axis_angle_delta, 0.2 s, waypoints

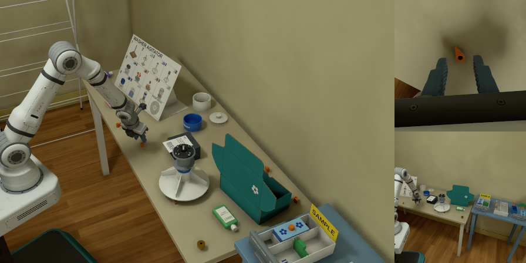R 592 -83 56, 34 9 -93, 24 -97 0, 34. Base. Camera -398 -1410 1409, 56 54 -62, 70 -71 1

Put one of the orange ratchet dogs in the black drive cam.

position: 0.8 0.3 -2.5; rotation: -0.24 -0.94 -0.23 0.1
base: 0.0 0.0 0.0
